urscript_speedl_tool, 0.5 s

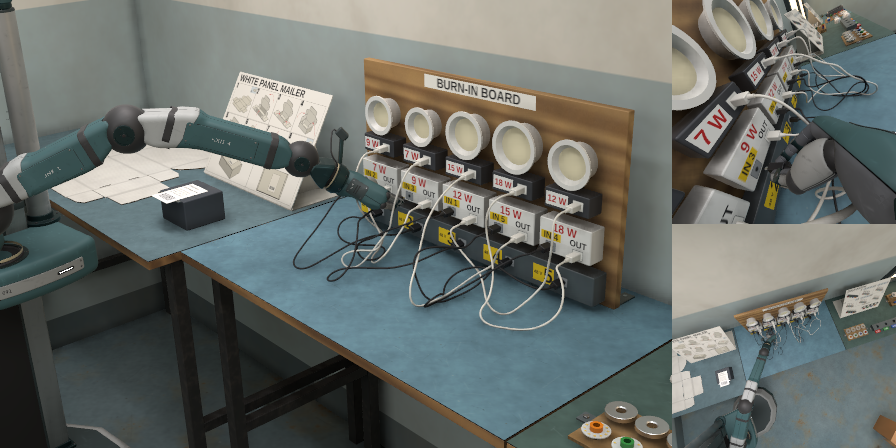R 94 690 1824, 58 47 67, 60 31 -74, 0, tips 13 37 124, 16 58 126, 7 44 63. Base. Camera 802, -2 38 93, 100 5 0

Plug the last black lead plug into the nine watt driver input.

speedl(in_tool([0.004, 0.000, 0.009, 0.02, -0.03, -0.01]), a=5)
rq_move(255)
set_thumb([0.000, 0.000, 0.000])
set_index([0.000, 0.000, 0.000])
set_middle([0.000, 0.000, 0.000])
set_base([0.000, 0.000, 0.000])
